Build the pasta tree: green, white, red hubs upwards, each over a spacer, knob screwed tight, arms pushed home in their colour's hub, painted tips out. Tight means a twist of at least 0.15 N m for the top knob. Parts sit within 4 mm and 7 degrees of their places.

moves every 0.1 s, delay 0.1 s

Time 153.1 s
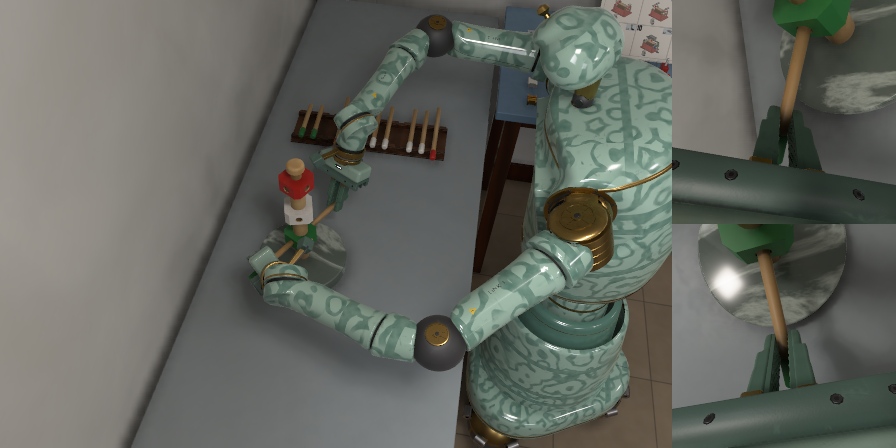C551 R494791496477594474425500566011e551725565 L457790453469567568554571454011e539748385

hold
hold
R500500500 L501500501
R501500501 L499500499
hold
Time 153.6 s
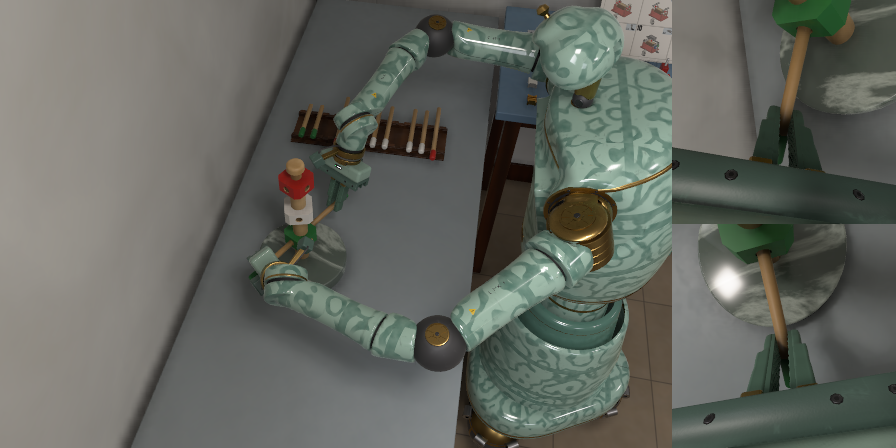C551 R494791496477594474425500566011e551725565 L457790453470567568554571454011e539749385

R502499501 L499499498
hold
hold
R502499502500500500511 L499499498500500501511
hold
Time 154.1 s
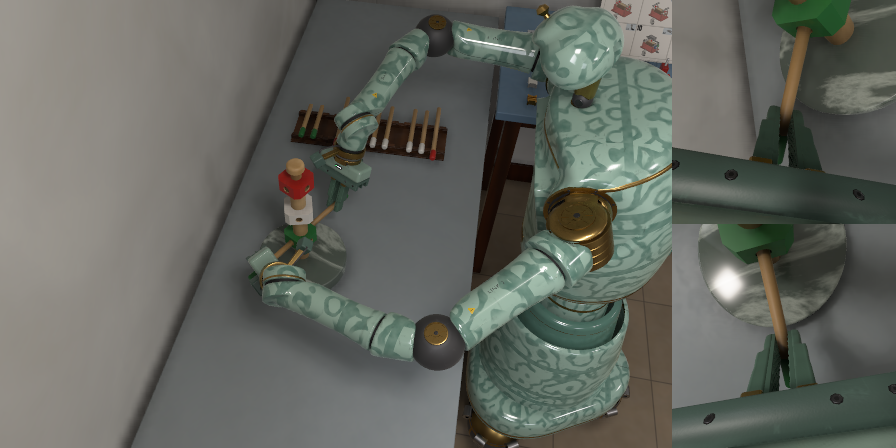C551 R494791496477594474425500566011e551725565 L457790453471567568554571454011e539749386

R501499501
hold
R503500503502500498500 L498499497498498501500
R507501507505499496500 L494500493496495503500
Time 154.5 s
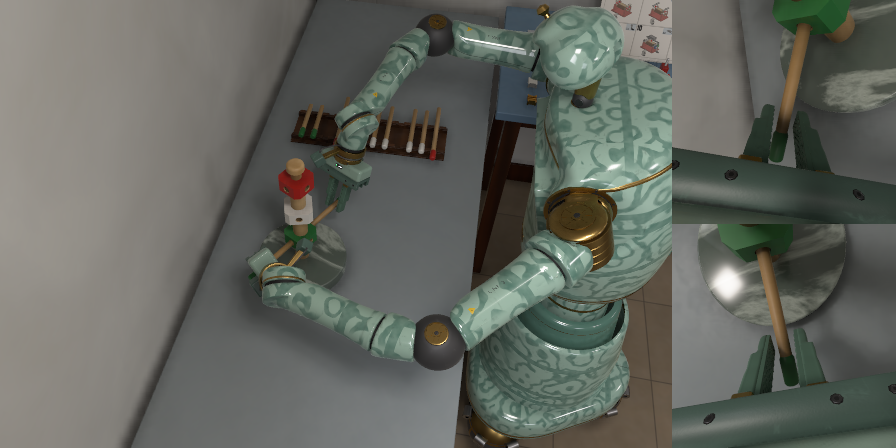C551 R494791497477594474425500566022e551725565 L457790453470567568553571454022e539749386

R512502514509499493500 L487501487494492505500
R519503521513500489500 L480502480491488508500
R519503522513500489500 L480502479490488508500
R515502517511500491500 L485501484493491506500
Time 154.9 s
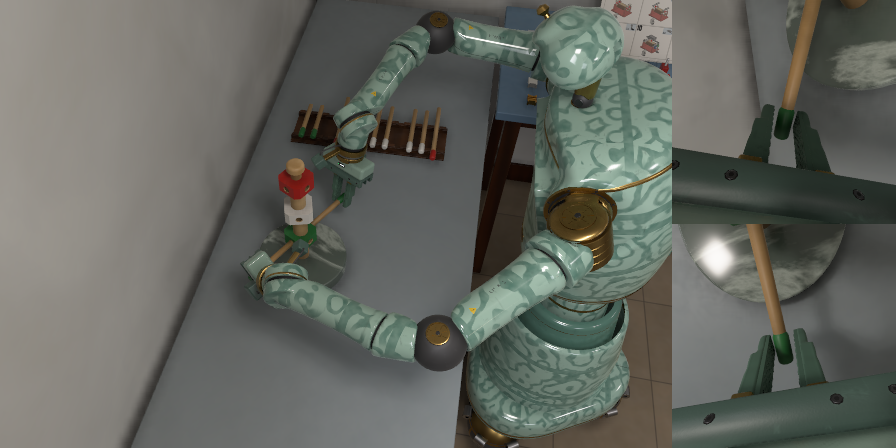C551 R499792503488598486424500565022e551721563 L451791447457570558553571454022e539747384

R509500510507500494500 L491500491496494504500
hold
R502500501501500500479 L500499500499499501479
hold
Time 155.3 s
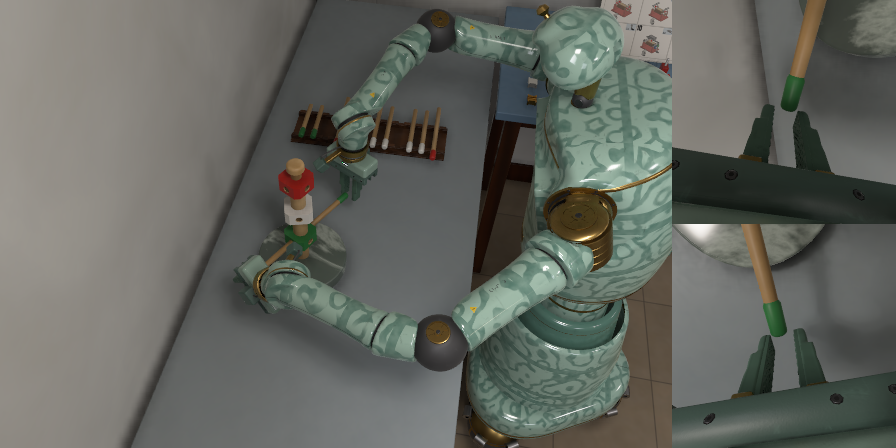C551 R504793507497600497424500565022e551719561 L446791443448571548553571454022e539746384

R500499500500500500500 L501499500
hold
R500499498 L502499502
R498499496 L504499505
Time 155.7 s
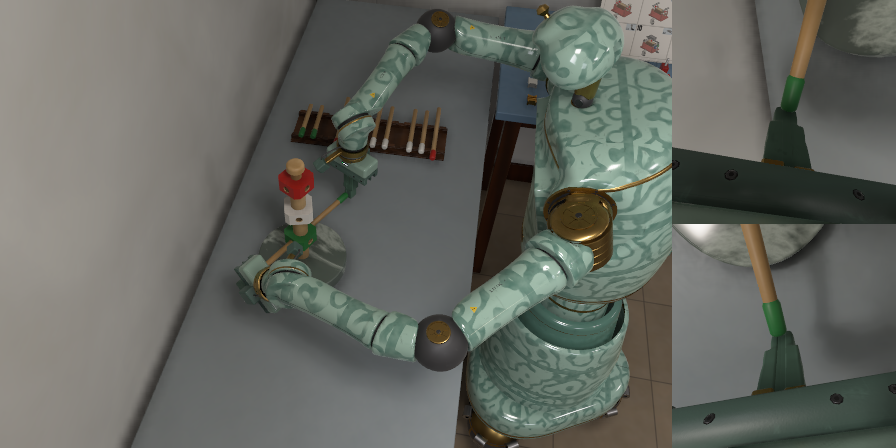C551 R503793508497600497424500565000e551719561 L446791443447571547553571454000e539746384

R496499495 L506500507
R496499494 L507500508
R495498492 L508500512
R494498491 L508500512
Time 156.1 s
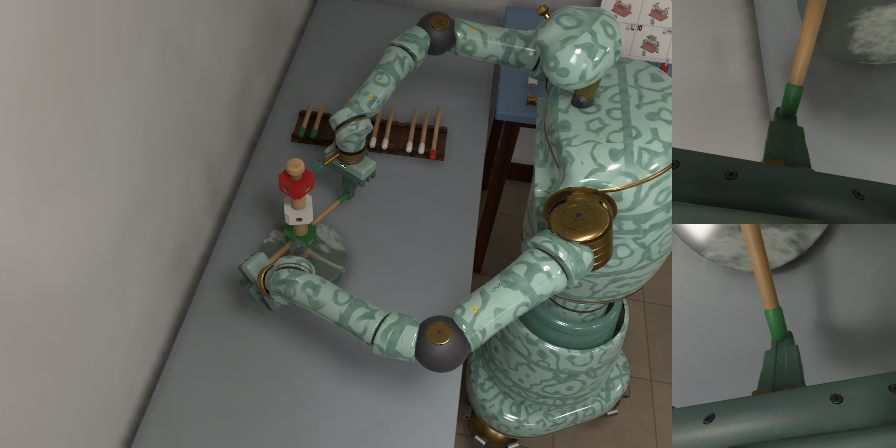C551 R503793506498600498424500566000e551719559 L448791445447571547553571454000e540746383

R494498491 L508500511
R494498491 L508500510
R495498492 L508500510
R496498494 L508500512
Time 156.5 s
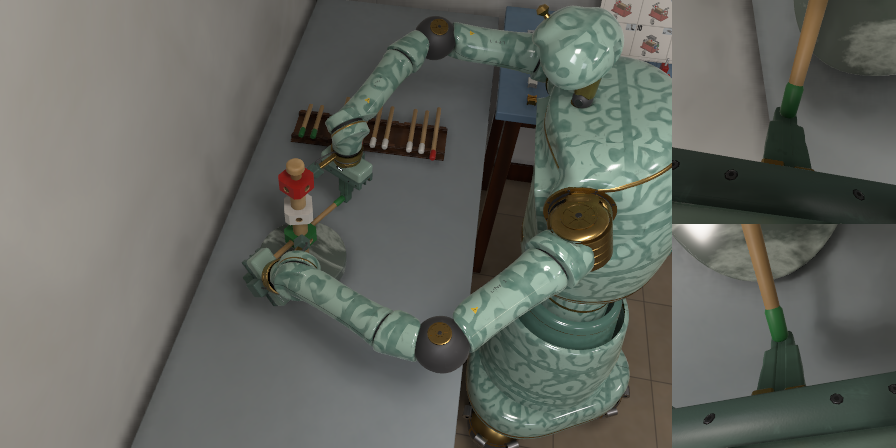C551 R501793504498600498424500566000e550720555 L449791447446571546553571454000e540746383

R496498494 L508500513
hold
hold
R499499497 L504500506
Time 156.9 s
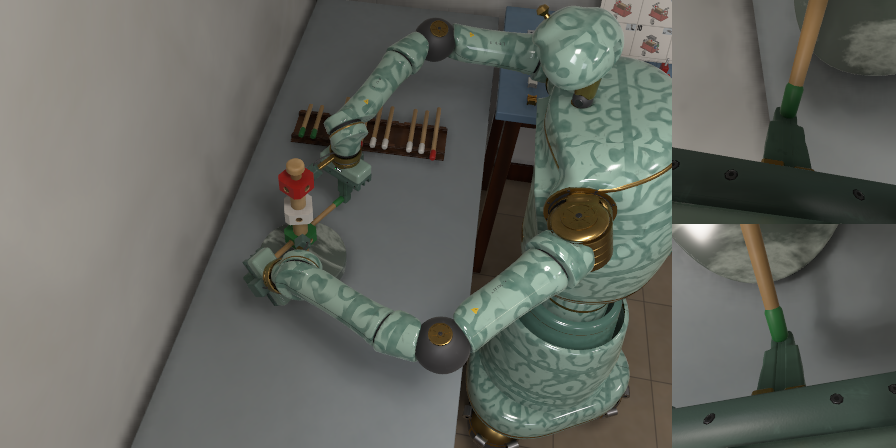C551 R500793504499600499425500566000e550720554 L449791446445571545553571454000e540746383

R501500500 L500499499
R503500502 L498498493502501498500
R504500505499501500525 L496496485502499497525
R504499509499504500500 L496492472503495494500
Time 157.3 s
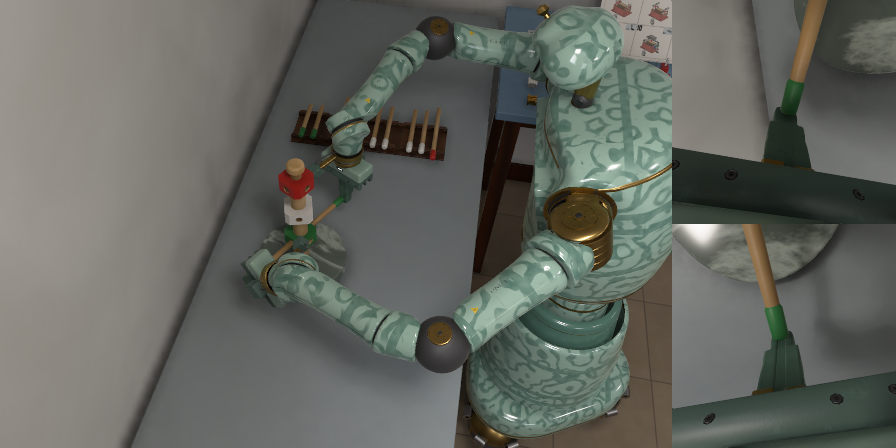C551 R501793504497600497424500565000e550720556 L449791445447571547554571454000e540746383

R506499514500507500500 L498488460504490490500
R507499520500510500500 L502484453505487487500
R508500525500514500500 L507480450505485485500
R508500528500517499500 L518478461505485484500
